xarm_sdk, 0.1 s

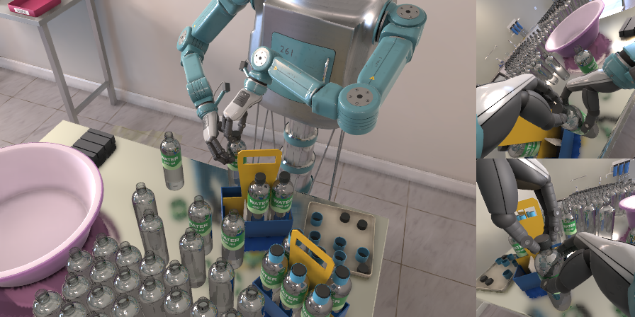R 365 -67 152, -10 82 -57, 99 12 0, 52, tips 15 14 124, 21 81 125, 5 81 125. L 365 -68 223, 0 0 -100, -98 19 0, 20, tips 15 -28 124, 22 -62 126, 4 -63 125. Base. Camera 1123 385 1003, -61 -36 -71, -52 85 2
right.set_servo_cartesian([365.1, -66.7, 151.9, -180.0, -55.3, 96.9])
right.set_gripper_position(456)
right.move_thumb(15.0, 14.0, 124.3)
right.move_index(21.3, 80.5, 125.1)
right.move_middle(4.8, 80.5, 125.2)
left.set_servo_cartesian([365.3, -67.9, 222.8, 180.0, 0.0, -100.9])
left.set_gripper_position(174)
left.move_thumb(14.9, -27.9, 124.2)
left.move_index(21.9, -62.3, 125.6)
left.move_middle(3.7, -62.9, 125.3)
base.move(0.0, 0.0, 0.0)

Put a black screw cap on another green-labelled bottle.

right.set_servo_cartesian([365.2, -66.0, 151.3, -179.8, -55.3, 96.8])
right.set_gripper_position(319)
right.move_thumb(16.9, 43.0, 117.3)
right.move_index(20.4, 62.6, 122.1)
right.move_middle(4.8, 70.5, 123.2)
left.set_servo_cartesian([363.9, -66.1, 221.8, 180.0, 0.0, -125.4])
left.set_gripper_position(45)
left.move_thumb(17.8, -56.8, 114.2)
left.move_index(19.9, -42.3, 118.6)
left.move_middle(4.6, -53.0, 121.4)
base.move(0.0, 0.1, 0.0)
